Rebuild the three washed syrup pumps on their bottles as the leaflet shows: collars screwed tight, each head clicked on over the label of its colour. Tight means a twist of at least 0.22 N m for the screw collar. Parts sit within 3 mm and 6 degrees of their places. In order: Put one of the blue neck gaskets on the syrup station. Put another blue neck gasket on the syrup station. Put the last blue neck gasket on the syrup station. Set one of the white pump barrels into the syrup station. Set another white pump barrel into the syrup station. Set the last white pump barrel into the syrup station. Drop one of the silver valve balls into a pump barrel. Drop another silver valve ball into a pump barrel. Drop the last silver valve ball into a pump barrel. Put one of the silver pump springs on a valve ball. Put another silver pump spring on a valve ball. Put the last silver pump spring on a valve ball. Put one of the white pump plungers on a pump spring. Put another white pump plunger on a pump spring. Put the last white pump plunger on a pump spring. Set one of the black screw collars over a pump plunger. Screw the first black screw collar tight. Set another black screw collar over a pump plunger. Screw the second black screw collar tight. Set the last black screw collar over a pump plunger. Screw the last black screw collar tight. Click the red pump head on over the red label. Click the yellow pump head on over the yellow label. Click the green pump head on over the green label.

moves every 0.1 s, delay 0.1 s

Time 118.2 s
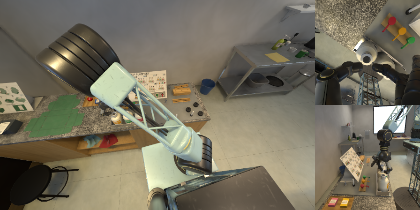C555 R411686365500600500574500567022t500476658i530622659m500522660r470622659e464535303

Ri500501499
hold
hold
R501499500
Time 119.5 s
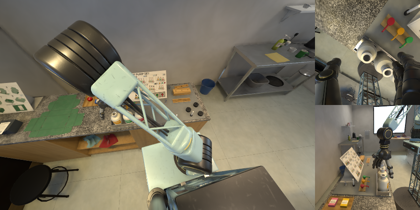C555 R411684365500600500574500567152t500410677i530591677m500585679r470591678e465534302

R503499502t500505499i500493500m500495499r500494500
R507498505500501500500t500508500i500490500m500491500r500491500
R516498509500503500500t500510500i500490500m500490500r500490500
R524499512500504500500t500510500i500490500m500490500r500490500
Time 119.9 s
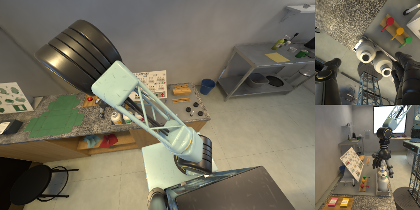C555 R412683366500600500574500567146t500413676i530584678m500583678r470585678e466534303

R533500516500504500500t500509500i500490500m500489500r500490500
R539501520500504499500t500507500i500489500m500489500r500490500
R543503522500505499500t500506500i500489500m500489500r500489500
R543504522500505499500t500506500i500489500m500489500r500489500
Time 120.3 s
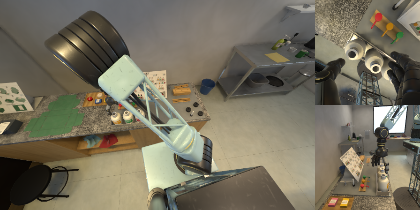C555 R425683373500600500578500562123t500424676i530571678m500570678r470572678e470531307

R544505523500504499500t500507500i500489500m500489500r500489500
R545505523500504499500t500508500i500488500m500489500r500489500
R545505523500505500500t500509500i500488500m500489500r500488500
R545506523500505500500t500510500i500488500m500489500r500488500
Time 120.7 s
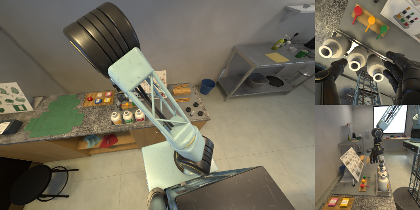C555 R443685382501600500582499557103t500431676i530558678m500557678r470559678e476530314

R545506523501504499500t500510500i500489500m500488500r500488500e509501517
R544507522501504499500t500510500i500488500m500488500r500489500e509502517
R544507522500504499500t500510500i500488500m500488500r500489500e511502519
R545508523500504499500t500510500i500488500m500488500r500488500
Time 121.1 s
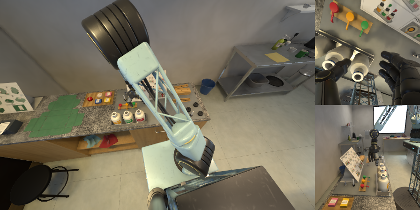C555 R462688392501600501585498552079t500441677i530544678m500543678r470545678e482529322

R545508523500504499500t500510500i500489500m500489500r500488500
R543508522501504500500t500511500i500495500m500494500r500495500
R543509522501504500500t500511500i500496500m500496500r500495500
R544509522501504499500t500512500i500498500r500497500
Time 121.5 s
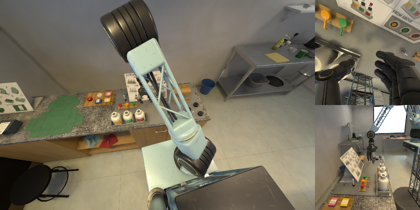C555 R480692402502600501588498547055t500452677i530531678m500531678r470532678e488531332

R544510522500505499500t500512499
R544511522500505499500t500503499i500498500m500498500r500498500
R544512522501504500500t500504498i500497499m500497499r500497499
R543513522501504500500t500503500i500499500m500500499r500499500
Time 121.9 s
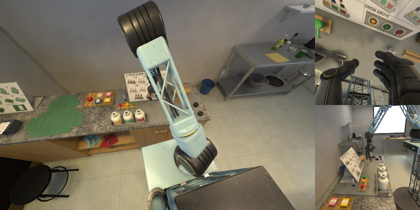C555 R499696411503600500591497541041t500464676i530529678m500529678r470529678e494534342

R542514521501505499500t500502500m500500499
R540516521501505499500t500504500i500499500m500499500r500499500
R535518518501505499500t500501500i500501500m500501500r500501500
R529519514501504500500r500501500
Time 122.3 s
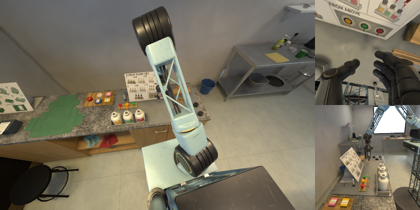C555 R517702421504600501594496535038t500466676i530528678m500528677r470528678e502539353

R518520508500502500500t500502500r500501500
R509519505
R503515502
R500510500501501500500
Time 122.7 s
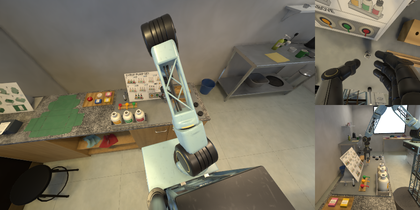C555 R525711425504600501595496531037t500468676i530529678m500529678r470529678e506546362

hold
hold
hold
hold
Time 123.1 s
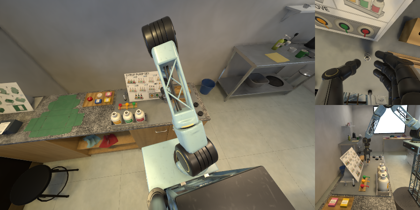C555 R525713425504600502595496530037t500469676i530529678m500529678r470529678e506547363

hold
R500505500
R500511500
R500517500
R501520501
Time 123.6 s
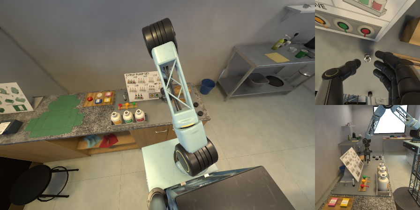C555 R525716425504600502595496530037t500469675i530529678m500529678r470529678e506549364

R501517500
R500511500
R500505500
R500502500
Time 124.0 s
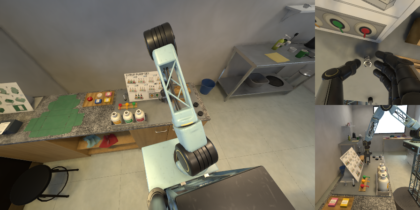C555 R525722425504600501595496530036t500469675i530529678m500529678r470529678e506553368

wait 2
Rt500501500i500498500r500498500
Rt500504500i500495500m500496500r500495500
Rt500508500i500492500m500492500r500491500
Rt500511500i500489500m500489500r500489500
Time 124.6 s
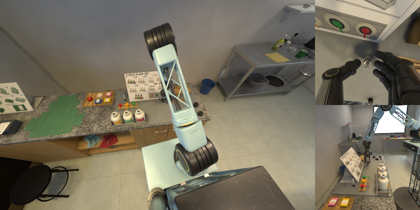C555 R525723425504600502595496530035t500470675i530527678m500528678r470527678e506554369

Rt500510500i500495500m500490500r500495500
Rt500504500i500495500m500496500r500495500
Rt500500499i500499500m500500499r500499500
Rt500502498i500498499m500498498r500498499
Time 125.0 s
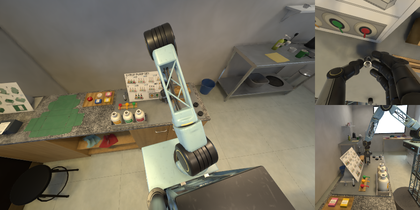C555 R525723425504600502595496530019t500478676i530519678m500521678r470518678e507554369

R500499500t500503498m500498499
R500495500t500504499m500497499r500498499
R500490500i500499500m500497500
R497481498
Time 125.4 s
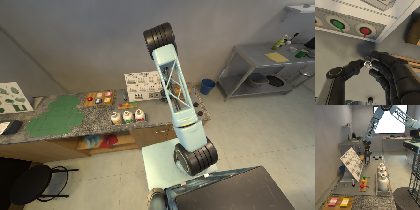C555 R525721425504600502595496530019t500479675i530517677m500521678r470517677e506553368

R492472495500501500500m500496499
R482465489500503500500m500495499
R473463484499505499500
R466464480499506499500
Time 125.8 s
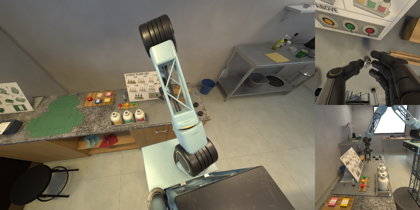C555 R520709422503600502596496527019t500479675i530516677m500521678r470516677e504545360

R463466477499506500500
R461468476500506500500
R460470475500506500500
R457473475499506500500
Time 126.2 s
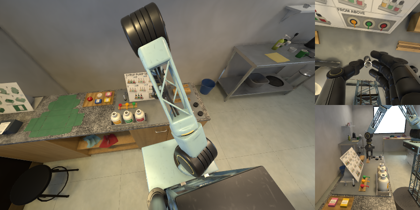C555 R504695413504600502598496519019t500479675i530516677m500521678r470516677e494535344

R457474474499506499500
R457476475499506499500
R456477474500506500500
R456479473499506500500
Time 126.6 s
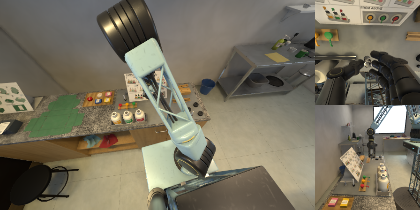C555 R486684402504600501599496510019t500479675i530516677m500521678r470516677e487529327

R457480473499506500500
R461485476499506500500
R466489479500506500500e487498474
R474497485500505500500e487502482
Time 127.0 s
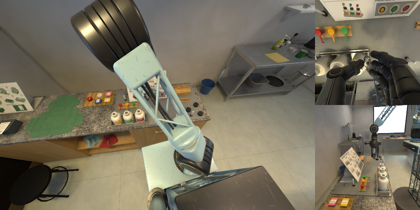C555 R469677391504600500600496501019t500479675i530516677m500521678r470516677e482525313

R481504489500504500500
R491509495
R497508498
R501505499
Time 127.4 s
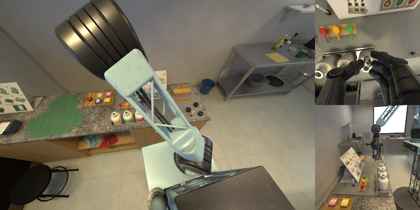C555 R463678387505600500600495496019t500479675i530516677m500521678r470516677e477526307

R501502500
hold
hold
hold
Rt500502500m500494498
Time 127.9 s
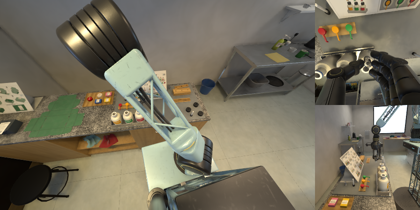C555 R463679387504600500600496496019t500479675i530516677m500521678r470516677e477527308

hold
hold
R500500497
R500500492
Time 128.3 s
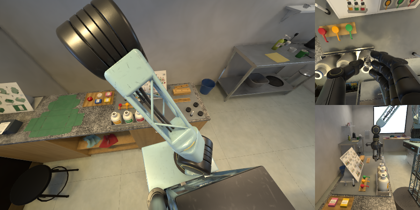C555 R463679386504600500600496496019t500478676i530516677m500520678r470516677e477527308

R499500485500500499500
R499501479
R499502476500500499500
R499503476
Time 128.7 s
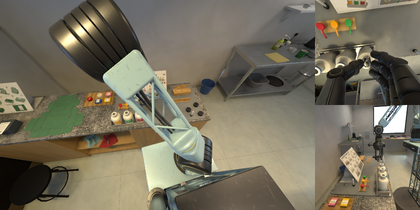C555 R462680380505600500600495496019t500478676i530516677m500520678r470516677e477526305

R499504481500500499500
R499505486
R499507493
R500508497
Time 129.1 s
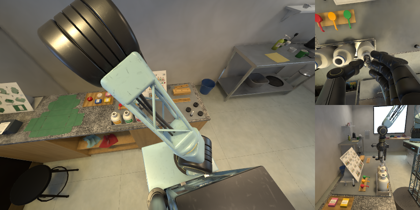C555 R462682372506600500600494496019t500478676i530516677m500520678r470516677e477524300

R501508500
R500508500
R500507500
R501506500
